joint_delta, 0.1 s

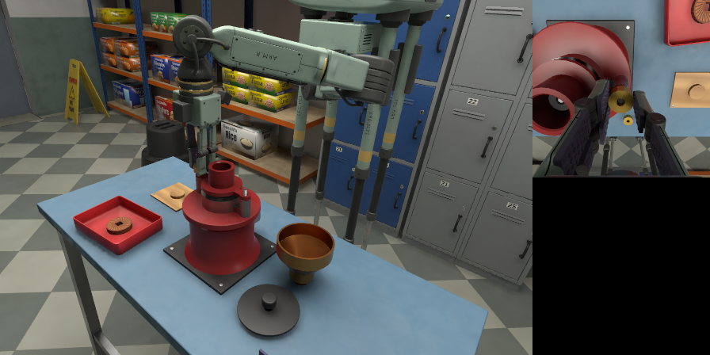R joints -50 102 79 91 77 101 138, 758 31 200, 0 0 -100, -2 -100 0, 26. Torso joints 607. Camera 1177 531 512, -70 -54 -47, -63 78 5

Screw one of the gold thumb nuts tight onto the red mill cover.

R497517518501483482210515
